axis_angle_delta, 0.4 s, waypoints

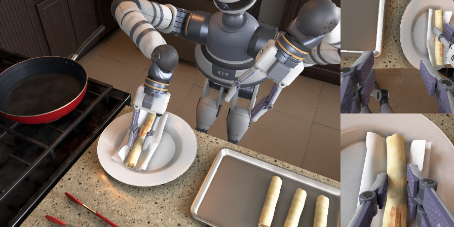R 582 -70 950, 57 -6 -82, 20 -96 21, 25. L 493 167 1113, 26 -39 -88, 10 -90 42, 60. Camera 1048 256 1606, -64 -32 -70, -45 89 0

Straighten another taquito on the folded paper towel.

right position: -0.1 0.0 0.4; rotation: -0.74 -0.67 -0.06 0.4; gripper: 2.2
left position: 0.0 0.0 0.0
